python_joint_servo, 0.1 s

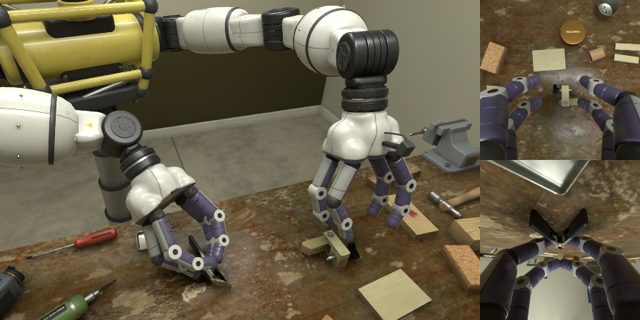R joints 104 22 -110 103 46 -58 -4, 879 -20 948, 74 19 -64, -26 97 0, 26, tips 29 -26 234, 29 26 233, -29 10 228, -29 -10 228. L joints 102 20 -95 48 -85 78 -78, 1040 270 1047, 33 -10 -94, -28 -96 0, 89, tips 29 57 235, 29 -57 234, -29 -58 234, -29 58 235. Torso joints 579. Camera 1258 -235 1534, -64 50 -58, 59 81 4
right.servo_j([1.808, 0.391, -1.921, 1.801, 0.810, -1.016, -0.077])
right.gripper.move(0.026)
right.move_thumb(0.029, -0.026, 0.234)
right.move_index(0.029, 0.026, 0.233)
right.move_middle(-0.029, 0.010, 0.228)
right.move_ring(-0.029, -0.010, 0.228)
left.servo_j([1.784, 0.344, -1.650, 0.839, -1.490, 1.355, -1.355])
left.gripper.move(0.089)
left.move_thumb(0.029, 0.057, 0.235)
left.move_index(0.029, -0.057, 0.234)
left.move_middle(-0.029, -0.058, 0.234)
left.move_ring(-0.029, 0.058, 0.235)
torso.move(0.579)

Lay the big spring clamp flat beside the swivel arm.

right.servo_j([1.810, 0.391, -1.920, 1.803, 0.810, -1.018, -0.077])
right.gripper.move(0.011)
right.move_thumb(0.029, -0.002, 0.224)
right.move_index(0.029, -0.008, 0.219)
right.move_middle(-0.029, -0.007, 0.221)
right.move_ring(-0.029, 0.007, 0.220)
left.servo_j([1.803, 0.390, -1.648, 0.899, -1.489, 1.370, -1.339])
left.gripper.move(0.090)
left.move_thumb(0.029, 0.058, 0.235)
left.move_index(0.029, -0.058, 0.234)
